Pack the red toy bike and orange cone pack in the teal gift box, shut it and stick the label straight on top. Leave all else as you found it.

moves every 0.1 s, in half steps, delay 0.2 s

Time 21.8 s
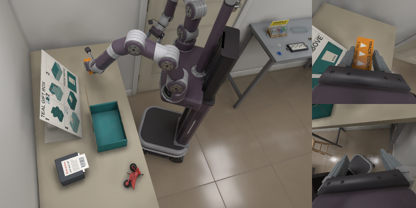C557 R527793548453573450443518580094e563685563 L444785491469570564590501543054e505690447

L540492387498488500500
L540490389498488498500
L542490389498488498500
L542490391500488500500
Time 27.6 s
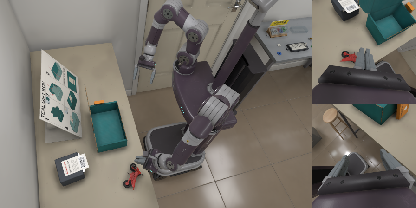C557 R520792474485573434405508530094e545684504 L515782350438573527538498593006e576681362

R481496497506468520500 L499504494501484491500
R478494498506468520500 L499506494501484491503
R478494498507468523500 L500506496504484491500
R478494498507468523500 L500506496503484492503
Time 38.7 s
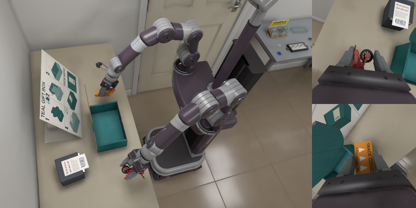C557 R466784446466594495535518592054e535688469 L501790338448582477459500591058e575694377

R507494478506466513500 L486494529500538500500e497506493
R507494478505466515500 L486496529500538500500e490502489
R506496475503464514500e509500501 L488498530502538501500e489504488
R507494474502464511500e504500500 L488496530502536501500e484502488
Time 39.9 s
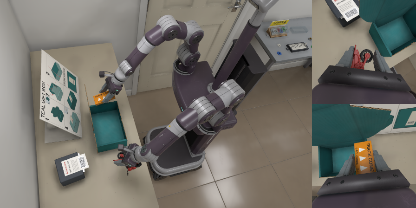C557 R467779432449582475462505592054e536680466 L493788356447582522539501592058e571699373

R512502470494462506500 L498494522500526500500
R509504470494462506500
R506506468492462505500
R504506467492462505500
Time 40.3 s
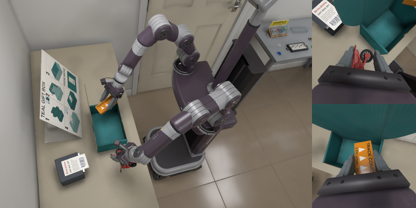C557 R471783423459579455434508574054e529681465 L491788361454582534560500580058e567702371

R507506471492462505500 L502498501
R507506474494462506500
R507504474494462506500
R507504471494462506500
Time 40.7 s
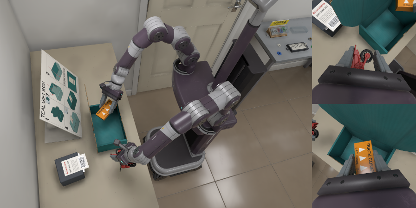C557 R471784417469576443418508556054e524684465 L491788361454582535561500579058e567702371

R507504474494462506500
R506504475495464504500
R508504477495464504500
R510506478496462507500
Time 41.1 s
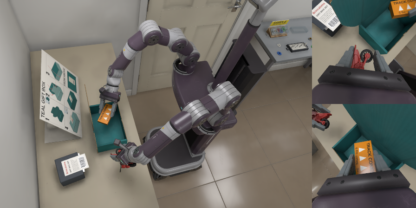C557 R473786410485573433404506528054e519689464 L491788361454582535561500579058e567702371

R509506479497462508500
R507504478498462506500
R505502484498474503500
hold
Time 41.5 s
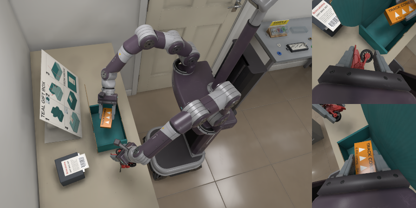C557 R474787405501571430400502501054e515695462 L491788361454582535561500580058e567702371

R502498501499498502500
hold
R502498501
R503520485500496500500
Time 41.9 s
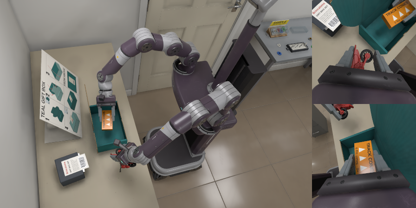C557 R474788403508571430401500489054e514698461 L491788361454582535561500579058e567702371

R504552464500492500500
R504576450499490502500
R503584447497490501500
R505580463
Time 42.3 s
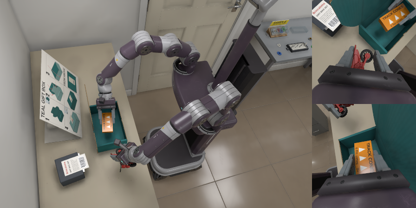C557 R475792399510571431401500486054e512703459 L491788361454582535561500580058e567702371

R504572483499498502500
R502556497
R502540501499502502520
R501522503
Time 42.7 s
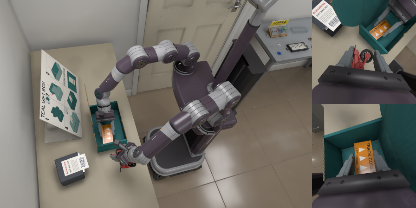C557 R475809391514571431402500480054e508719453 L491788361454582535561500579058e567702371

hold
hold
hold
R502470508
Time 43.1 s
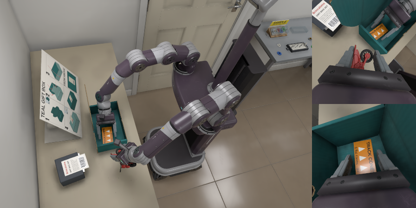C557 R475815391513570430402500481074e507723452 L491788361454582535561500579058e567702371

R501428517 L501498503
R498404532502504501500 L490498534500510500500
R495408549503508499500 L476500575499522502500
R488420566506512499500 L463502602499530502500
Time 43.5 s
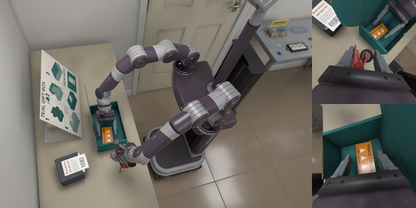C557 R475806393513571430402499482074e508717453 L490789362455582535561500579058e567702371

R483428582508518498500 L459504612500532500500
R482434588508520498500 L459504612500532500500
R482438591508520498500 L460504610502532501500
R479442591508520498500 L462502611502532501500
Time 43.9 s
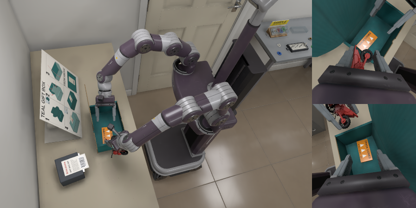C557 R472790407505573432400500493074e512700462 L483790382463582543576500565058e560703377

R477446592508522498500 L461502608501532503500
R473450597510522499500 L464514600501528503500
R470454599511522498493 L467532588502520501500
R459460590511522498500 L471554572502512501500
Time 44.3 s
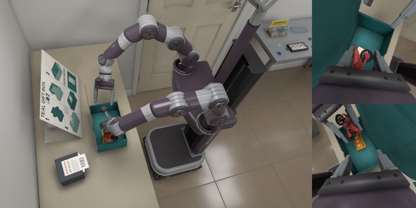C557 R468780424496576435400501506074e517689473 L475790402473582550588500548058e550708384

R446468572508522498483 L474572555
R427476543510522499500 L482578536e475570517
R407484519510522499500 L491576518
R424490504507516500500 L498562506
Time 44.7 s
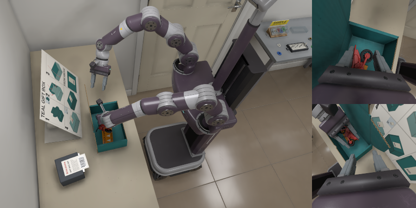C557 R457771443486580442403501524050e519684481 L468803418479582553593500538058e541718390

R465494499 L500544500500498500520
L503524499
hold
hold
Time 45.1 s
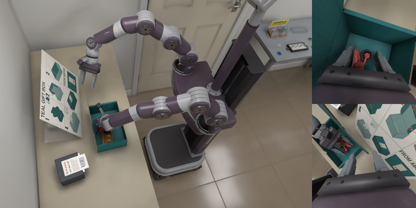C557 R444770444482583447405500532050e515690481 L467815420478582553592500539078e538728391

L502498497
L506468490
L515428481
L523408465499496502500
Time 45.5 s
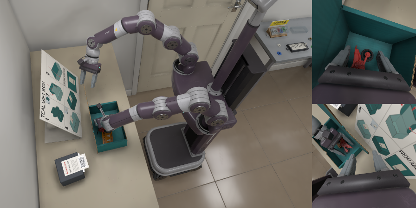C557 R445770444482583447405500532050e515689481 L468815420478582553592500539078e538729391

L529418447500490500500
L531430430500484500500
L532436416501480498500
L535438413499480497500
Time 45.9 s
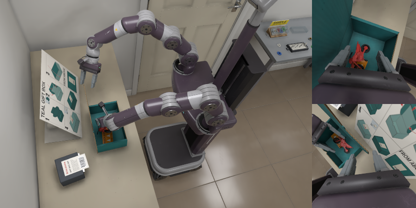C557 R445770444482583447405500532050e515689481 L472799411474582551590501544078e544716388

L535440413499480497500e546456470
L534444410498480499500e544462471
L533448407498478499500e540468471
L531452403499478497500
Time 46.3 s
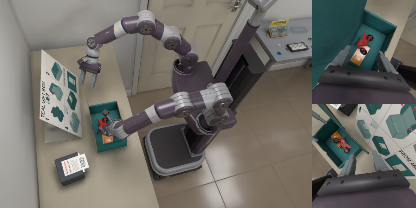C557 R445770444482583447405500532050e515690481 L478786394467582547582501557078e554705382

L529456400499478497492
L514460404499480497500
L494466413498480499479
L461474423498478499500
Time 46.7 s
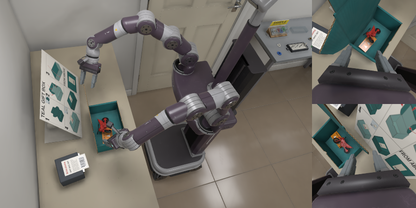C557 R445770444482583447405500532050e515689481 L484777374461582541573500569070e562698376

L432480432498478499500
L438490456498484499500
L470496481
hold
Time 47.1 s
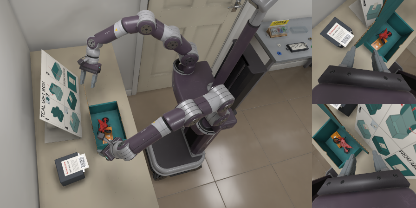C557 R445770444481583447405500532050e515689481 L474772359456583535562499578050e558699370

hold
hold
hold
R500500500
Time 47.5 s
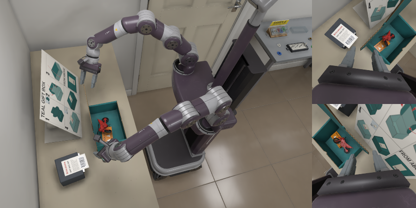C557 R445769444482583447405500532050e515689481 L472772357455583534561500580050e556701369

R500500500
hold
hold
hold
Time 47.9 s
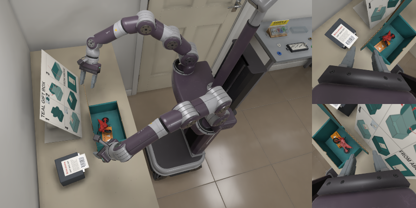C557 R444770444482583447405500532050e514689481 L472772357455583534561500580050e556701369

R496520488 L490518508
R493542474503502499500 L479540515
R491548470 L475548517
R496540476500502500488 L482540517500498500488
R519520486 L505520522
